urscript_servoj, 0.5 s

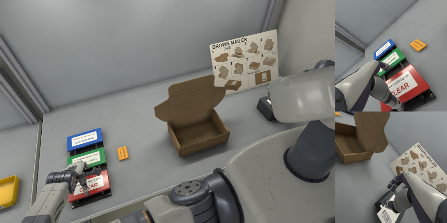R joints 36 94 -43 124 84 -46 9, 444 -357 172, 0 0 -100, 90 43 0, 31, tips 15 24 125, 24 70 125, 6 70 125, -10 41 66, -22 39 60. L joints 49 101 -79 106 80 -23 13, 418 535 64, -1 0 -100, -100 1 1, 96, tips 15 12 123, 24 -105 124, 6 -106 125, -10 -40 67, -22 -39 60. Torso joints 672. Base. Camera -62 303 868, 65 -18 -74, -33 -94 -5
servoj([0.6300, 1.6460, -0.7530, 2.1704, 1.4589, -0.7955, 0.1500]) # right
rq_move(173) # right
set_thumb([0.015, 0.024, 0.125]) # right
set_index([0.024, 0.070, 0.125]) # right
set_middle([0.006, 0.070, 0.125]) # right
set_ring([-0.010, 0.041, 0.066]) # right
set_little([-0.022, 0.039, 0.060]) # right
servoj([0.8487, 1.7553, -1.3789, 1.8533, 1.3884, -0.4096, 0.2288]) # left
rq_move(0) # left
set_thumb([0.015, 0.012, 0.123]) # left
set_index([0.024, -0.105, 0.124]) # left
set_middle([0.006, -0.106, 0.125]) # left
set_ring([-0.010, -0.040, 0.067]) # left
set_little([-0.022, -0.039, 0.060]) # left
set_torso([0.672])
set_base([0.000, 0.000, 0.0000])

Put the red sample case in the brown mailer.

servoj([0.6297, 1.6467, -0.7539, 2.1704, 1.4590, -0.7939, 0.1494]) # right
rq_move(172) # right
set_index([0.024, 0.070, 0.126]) # right
set_middle([0.006, 0.069, 0.125]) # right
set_ring([-0.010, 0.041, 0.067]) # right
set_little([-0.021, 0.039, 0.060]) # right
servoj([0.8474, 1.7572, -1.3827, 1.8609, 1.3580, -0.4020, 0.2555]) # left
set_index([0.024, -0.105, 0.125]) # left
set_little([-0.021, -0.039, 0.060]) # left
set_base([0.000, 0.000, -0.0001])
